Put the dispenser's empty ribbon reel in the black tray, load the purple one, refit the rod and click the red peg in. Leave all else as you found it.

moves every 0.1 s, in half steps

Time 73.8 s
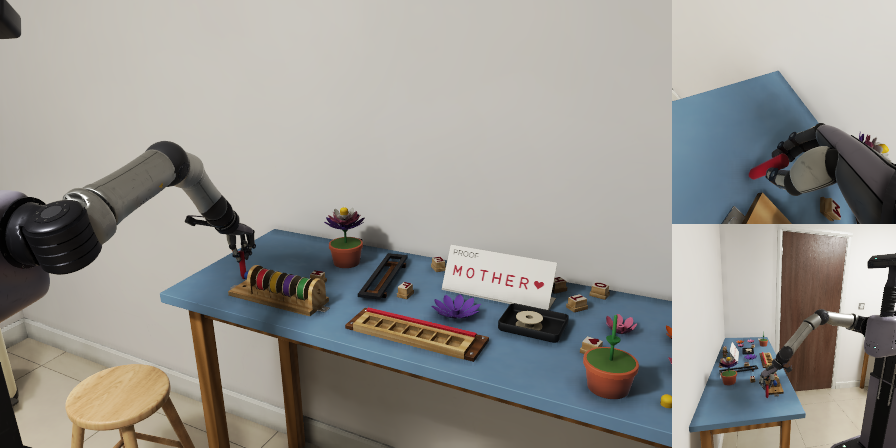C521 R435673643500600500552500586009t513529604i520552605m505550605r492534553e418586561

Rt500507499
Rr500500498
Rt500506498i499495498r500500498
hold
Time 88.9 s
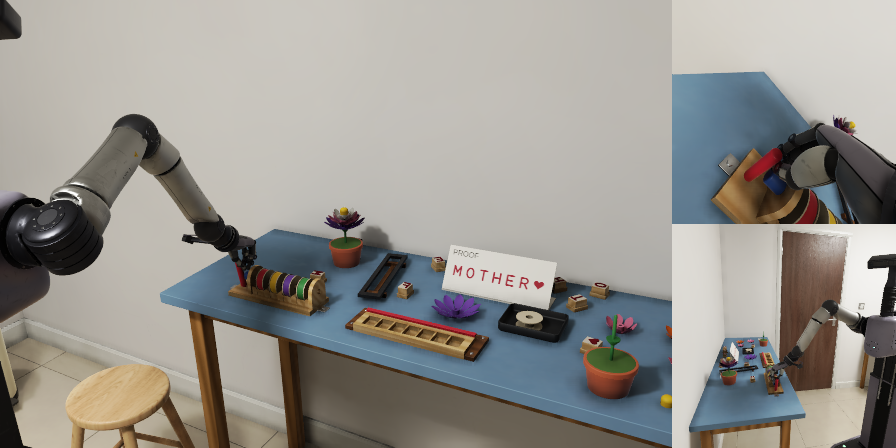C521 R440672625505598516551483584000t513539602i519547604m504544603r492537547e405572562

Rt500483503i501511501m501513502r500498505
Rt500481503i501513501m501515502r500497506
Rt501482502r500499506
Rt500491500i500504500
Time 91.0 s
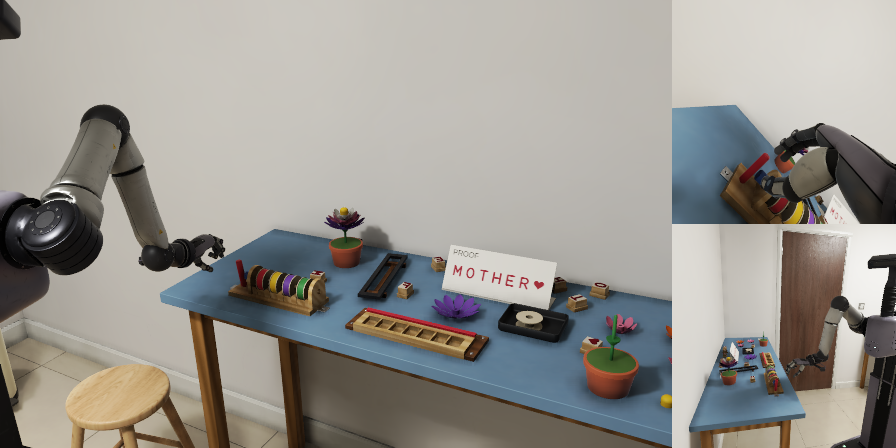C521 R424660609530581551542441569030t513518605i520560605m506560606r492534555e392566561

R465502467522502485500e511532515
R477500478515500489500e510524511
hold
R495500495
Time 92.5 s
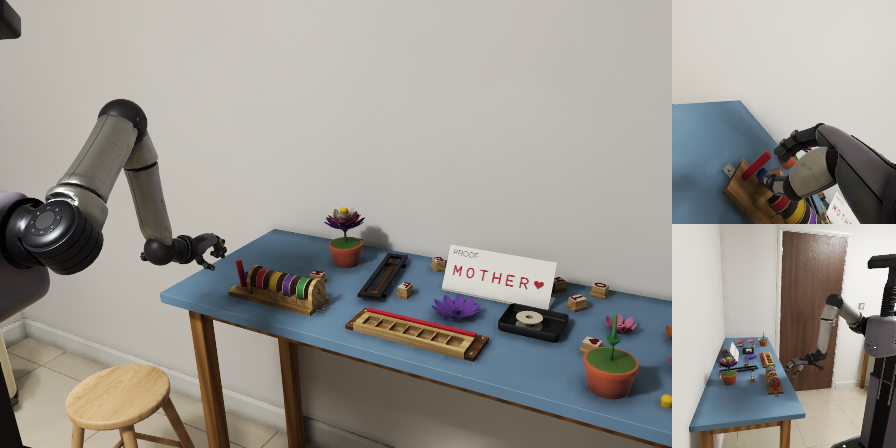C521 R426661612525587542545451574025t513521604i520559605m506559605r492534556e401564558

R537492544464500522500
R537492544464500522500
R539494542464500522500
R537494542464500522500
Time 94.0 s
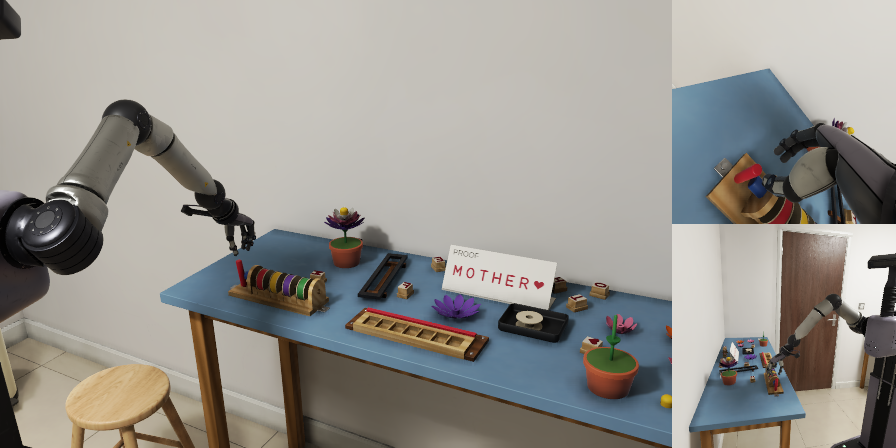C521 R439660626500600500552500586026t513521604i520559605m506559605r492534556e403564558

R494510499497502495500
R488522499497502489500
R485532501495500486500
R485534501497500487500
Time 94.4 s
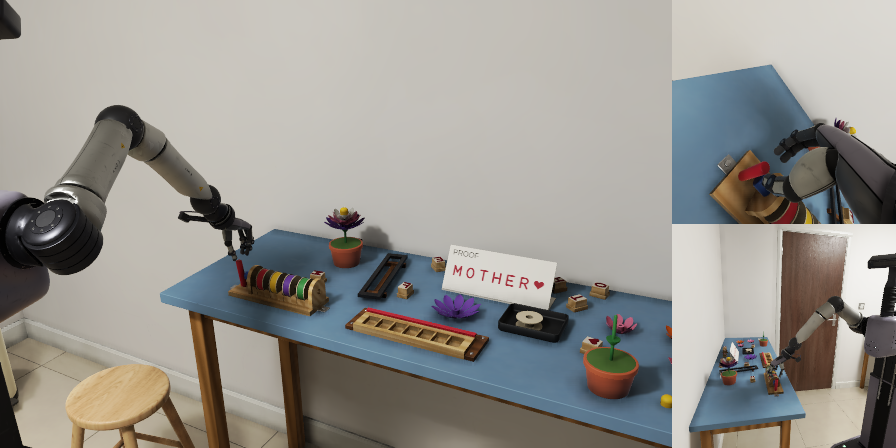C521 R437664626505600498552499585026t513521604i520559605m506559605r492534556e398567561

R492534500498500491500
R499534498
R500532498
R502528499
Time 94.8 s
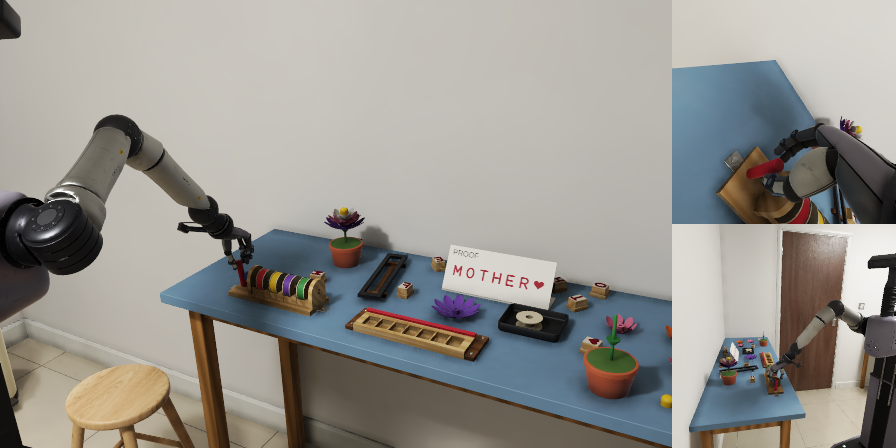C521 R437670626508600497552498585026t513521604i520559605m506559605r492534556e396572563

R500520498
hold
hold
Rt500503500i500496500m500496500
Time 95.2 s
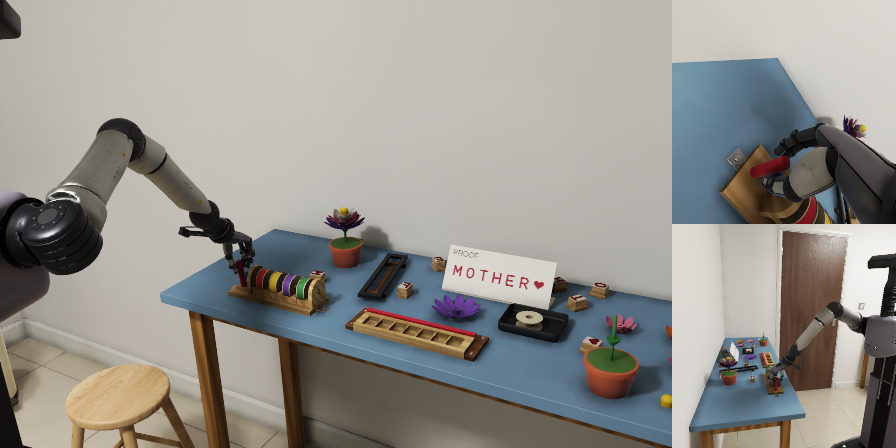C521 R437672626508600497552498585026t513521604i520559605m506559605r492534556e397574564

Rt500504500m500495500
Ri500496500m500495500
Rt500503500i500495500m500495500
Rt500503500m500495500
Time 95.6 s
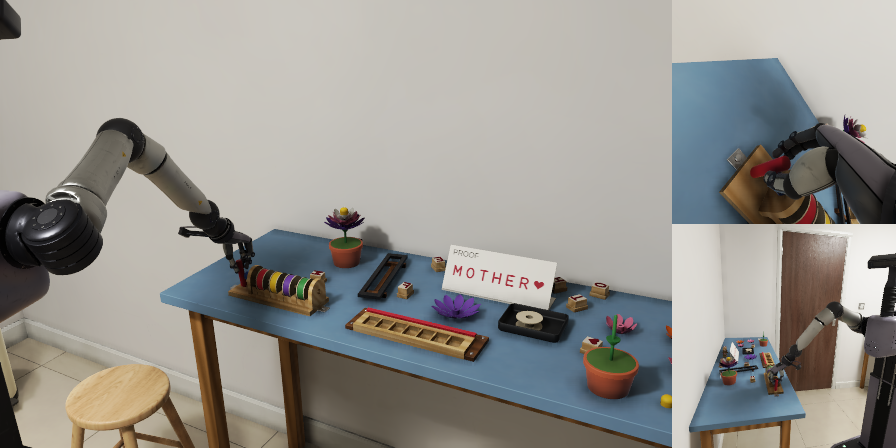C521 R437672626508600497552498585016t513525604i520553605m506552605r492534556e397574564

Rt500503500i500495500m500495500
Rt500503500i500495500m500495500
Rt500499500i500495500m500494500
Rt500502499i499499499m500498499
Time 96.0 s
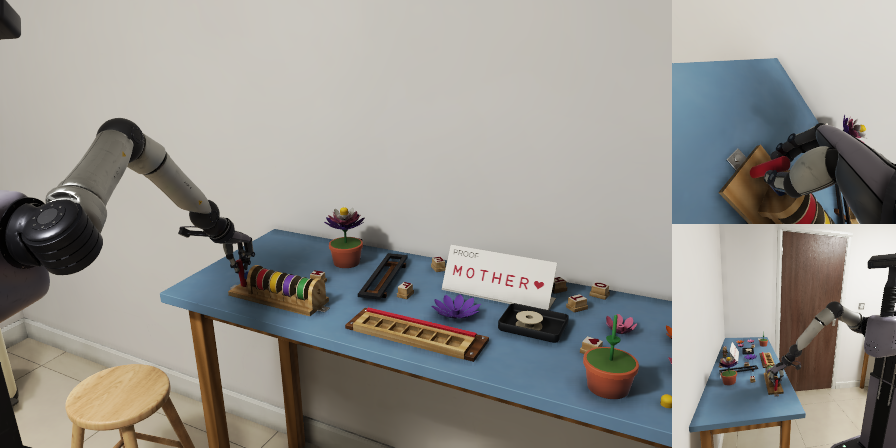C521 R437672626508600498552498585011t513524605i520549606m506548606r492534556e397574564

Rt501508498i499498499m499498498r500500498
Rt501511497
Ri499497499m500497498r500500497
Ri499496498
Rt501507498i499495498r500500498
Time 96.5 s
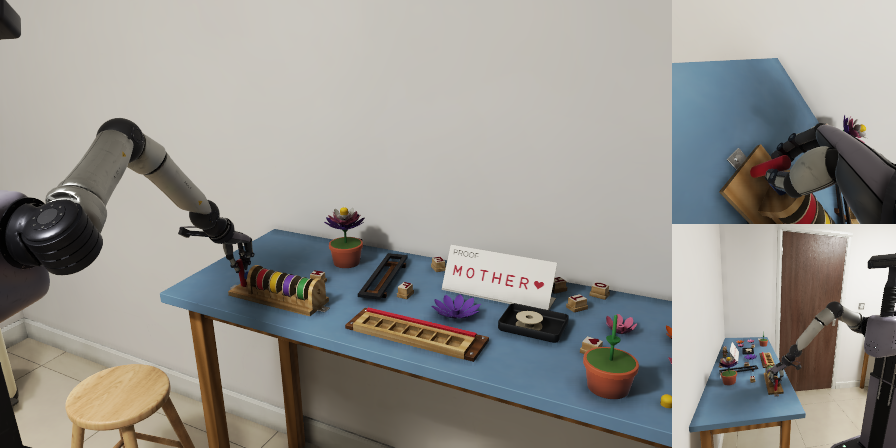C521 R437672626508600497552498585010t513527604i520550605m506548605r492534553e397574564

Rr500500498
hold
Rr500500498
R499498498501500502500t501513496i499493498m499494498r500500498
R503498497502500507500t502518494i498490497m499491496r500500498
R505498497503500511500r500501498
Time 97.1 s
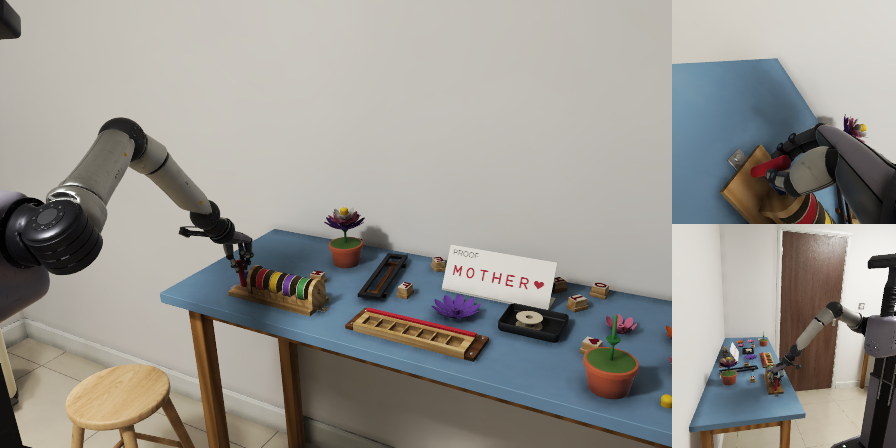C521 R437672626507600498552498585009t513528604i520550605m505548605r492534549e398573563

R507498496505500514500t502518493i498490496
R505498497503500511500
R503500497r500501499
R500504498
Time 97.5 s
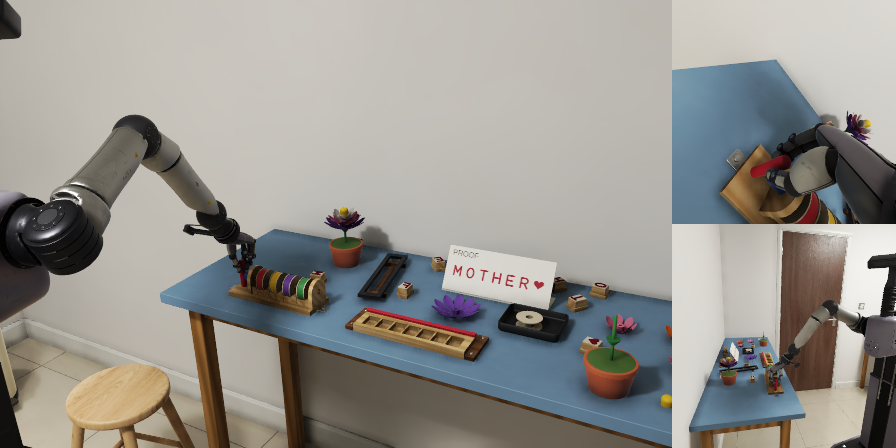C521 R439672626500600500552500585008t513528604i520549605m505548605r492535548e405572562

hold
R498508500
R498510500
R497510497
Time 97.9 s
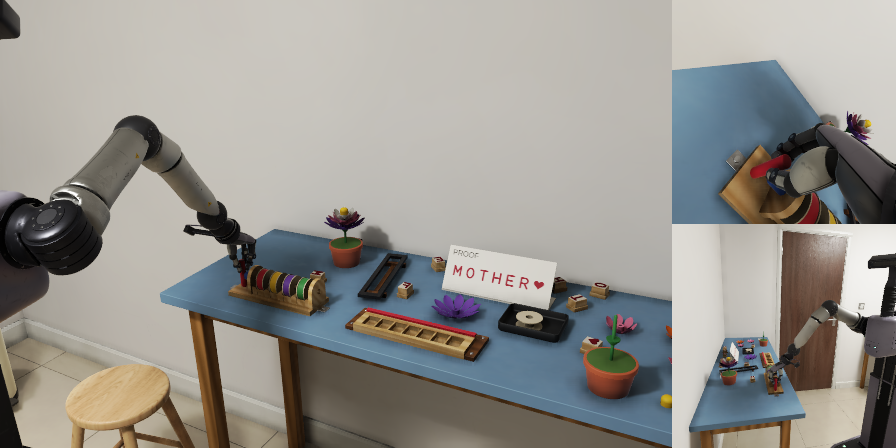C521 R439672626500600501552499585008t513528604i520550605m505548605r492536547e406573562

hold
hold
hold
hold
R497508495
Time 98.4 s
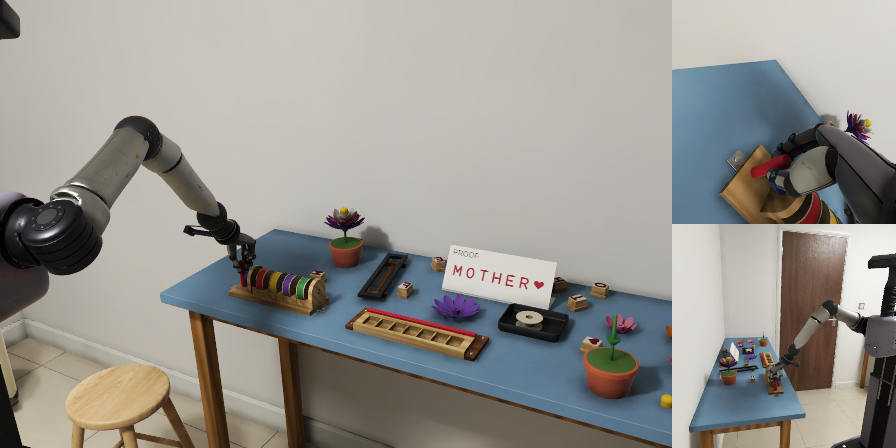C521 R439673626500600501552499585008t513528604i520550605m505548605r492536547e406573562

R495510495
R495510495
R495510495
R497512495
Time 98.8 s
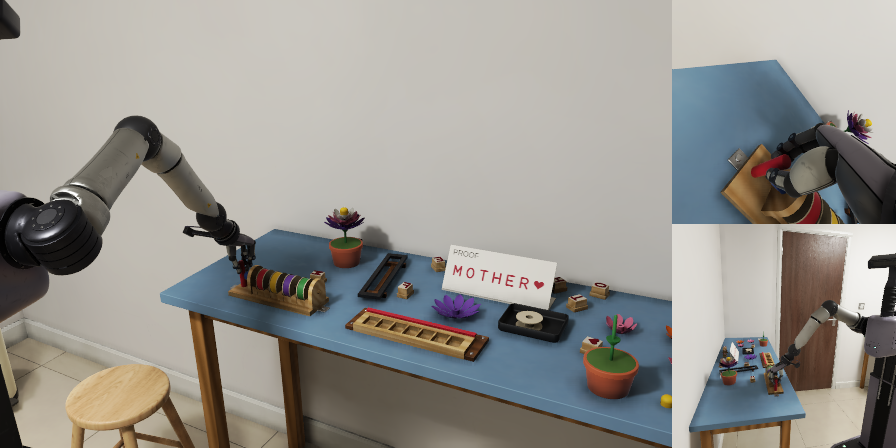C521 R438673626500600501552499585008t513528604i520550605m505548605r492536547e406573562

Rt501517494r500501499
R497514495
hold
R497514495
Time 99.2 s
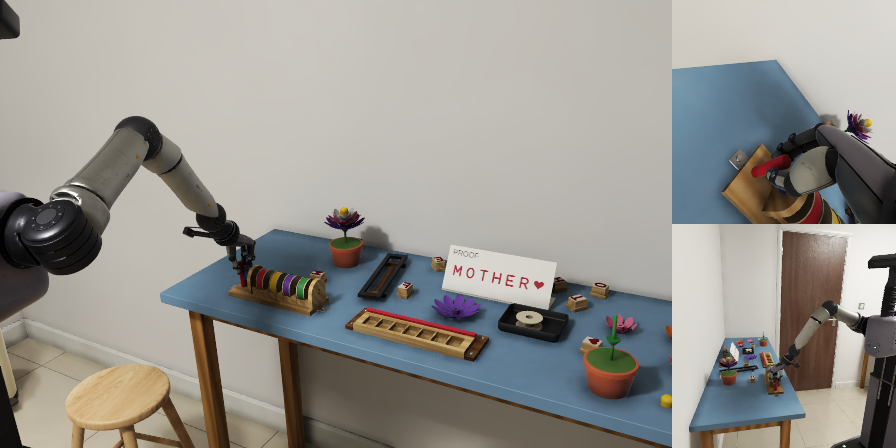C521 R438673626501600501552499585008t513528604i520549605m505548605r492537547e406573562

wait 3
R497508495
R497504495
R499500496
R499498496t500513496i499492498m500494498
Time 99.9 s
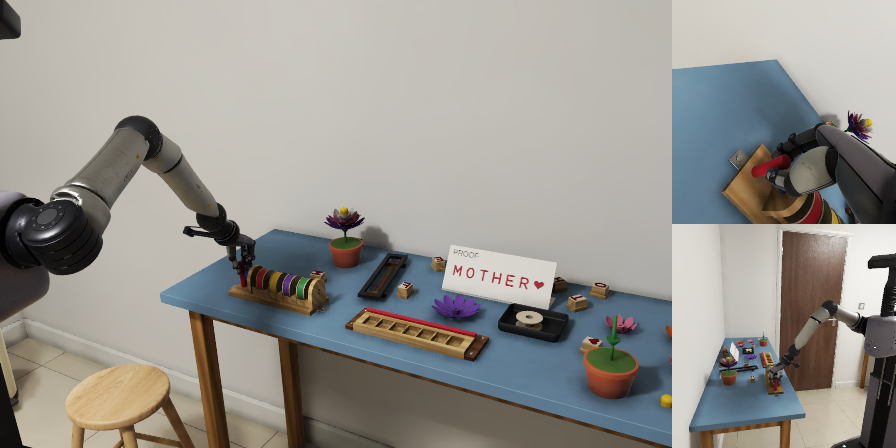C521 R438673626500600501552499585008t513528604i520550605m505548605r492537547e406573562

Rt500505499i500497499m500498499
Rt500499500i500501500m500501500
R499498498t500498500i499502500m500502500
Rt500496500i499503500m500503500
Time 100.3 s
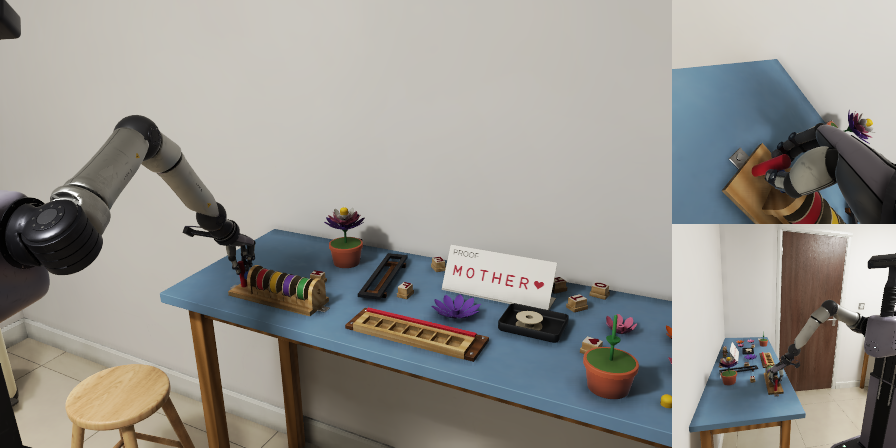C521 R438673625500600500552500585012t513526604i520552606m505549605r492537547e406572562

Rt500496500i500504500m500504500
Rt500493500i500508499m500512500r500499504
Ri500507500m500510500
Ri500504500m500506500r500499504
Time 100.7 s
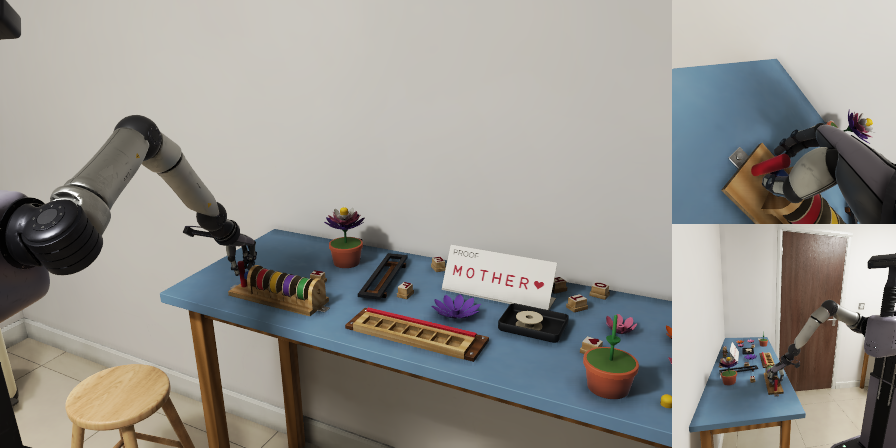C521 R438673625500600500552500585027t512520604i520560605m505560605r492536550e406572562

Rr500499504
R498494500r500499504
R498476500r500499504
R497454497
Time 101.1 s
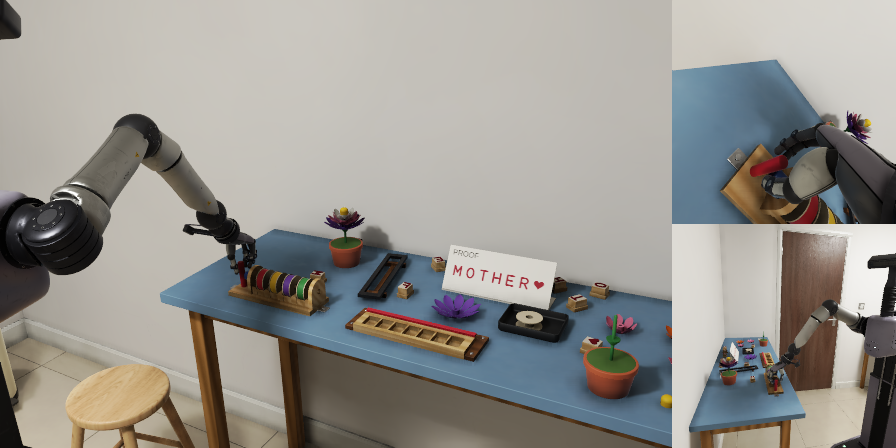C521 R438671625500600500552500585029t512519604i520560605m505560605r492534555e406572561

R494438492505500497500
R487438487510500494500
R477456476519500488500
R467476465529500482500
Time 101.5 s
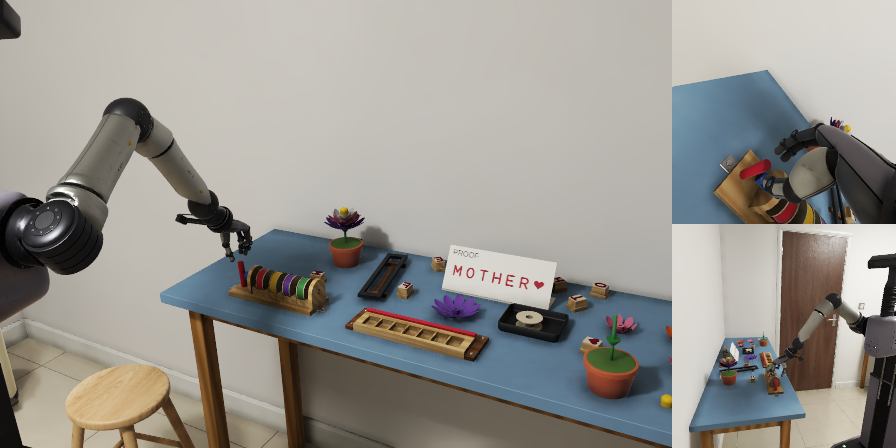C521 R436662623505600508552491585029t512519604i520560605m505560605r492534555e404563558

R461490458534500479500
R459496455536500478500
R457498455536500478500
R457498457536500478500
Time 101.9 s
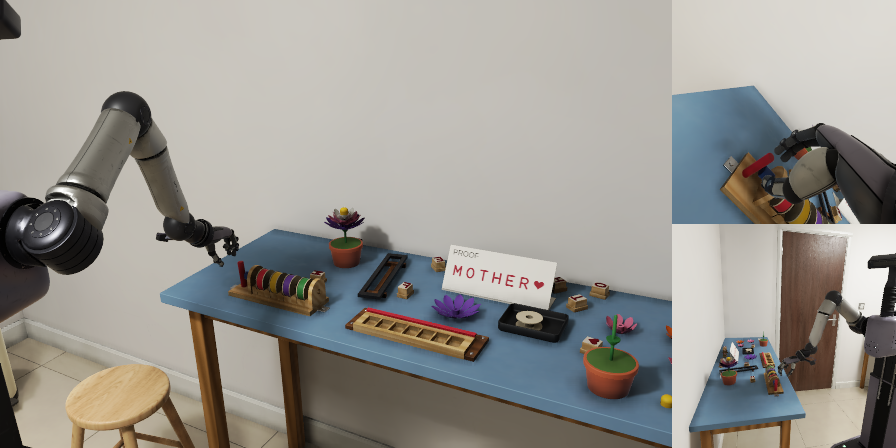C521 R430661616518594529549466580029t512519604i520560605m505560605r492534555e405560555

R457498457536500478500
R459500457536500478500
R461500458536500478500e481542528
R464500460534500479500e498546526
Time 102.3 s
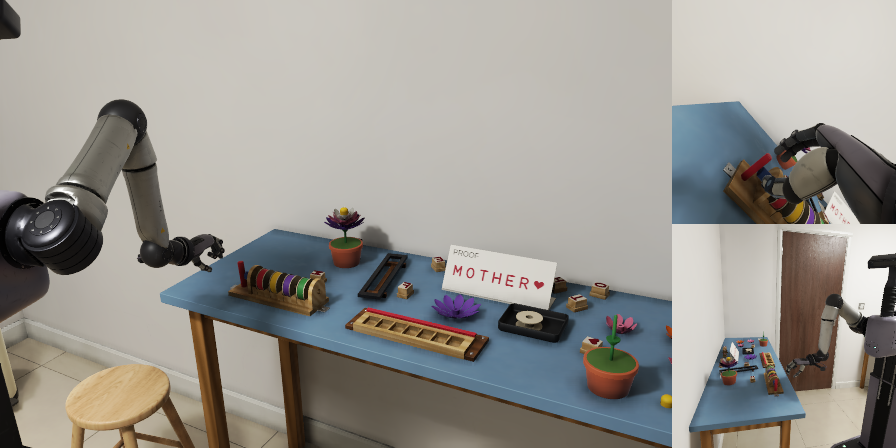C521 R423660609529583548543444571029t512519604i520560605m505560605r492534555e401564559

R471500468527500484500e503544521
R479502476519500488500
R489500487512500493500
R493500494
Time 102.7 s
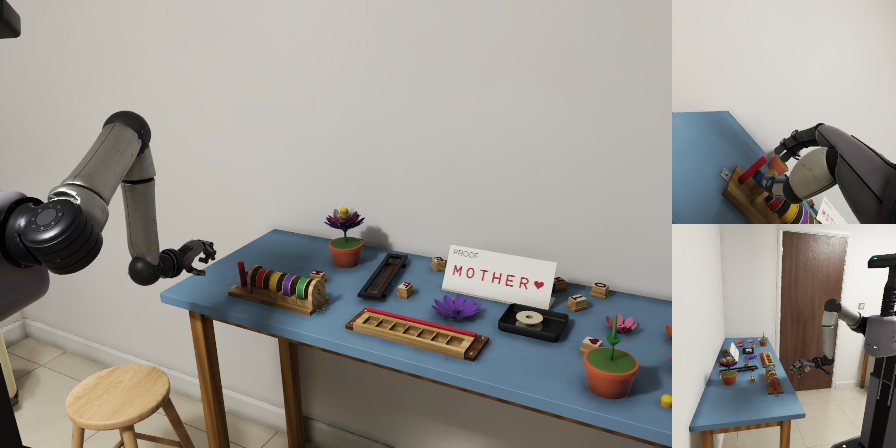C521 R420660606534575557539434564029t512519604i520560605m505560605r492534555e401570562

hold
hold
hold
hold
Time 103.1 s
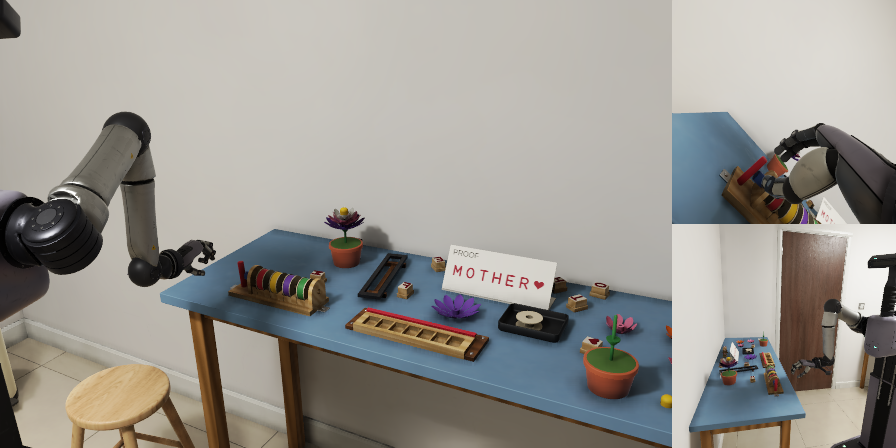C521 R420660606535574557539433563029t512519604i520560605m505560605r492534555e401570562

hold
hold
hold
hold
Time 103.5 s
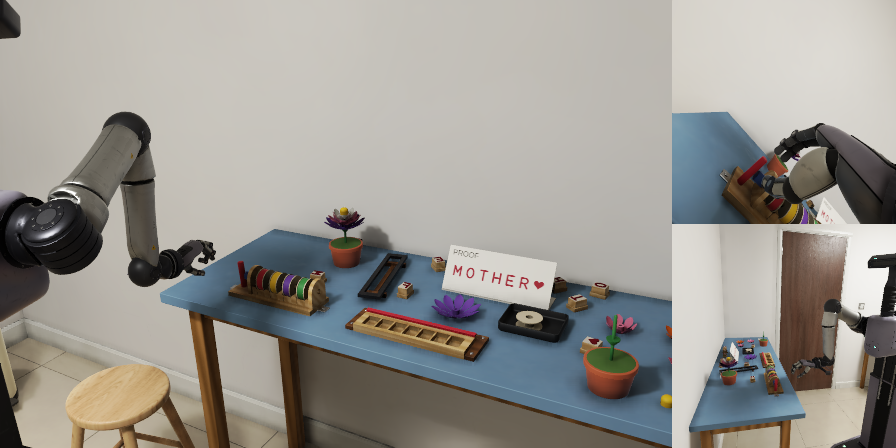C521 R420660606535574557539433563029t512519604i520560605m505560605r492534555e401570562

done
